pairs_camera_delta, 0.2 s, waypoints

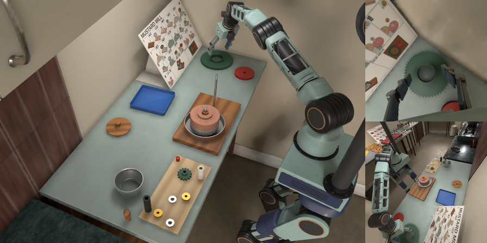R 187 -375 1760, -17 44 88, 88 -34 33, 92. Base. Camera 1070, 0 -70 -72

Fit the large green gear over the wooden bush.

position x=-1 y=+4 z=+3 | base forward=+0 left=+0 turn_left=+0.0
